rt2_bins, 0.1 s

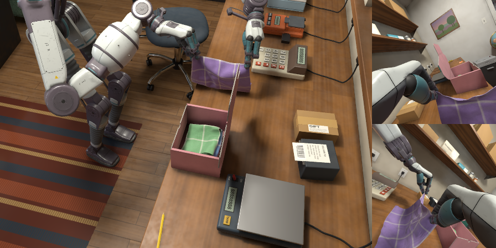R 578 -33 922, 52 -7 -85, 84 -10 53, 0, tips 20 53 154, 24 71 156, 9 56 79. L 786 10 925, 13 -52 -84, -41 74 -53, 0, tips 19 -53 153, 28 -69 156, 9 -56 78. Base. Camera 1005 -1024 1743, -28 60 -75, 91 42 0

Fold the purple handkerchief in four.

0 129 124 123 128 128 128 255 128 128 128 128 128 128 128 128 128 128 124 123 128 128 128 255 128 128 128 128 128 128 128 128 128 128 128 128
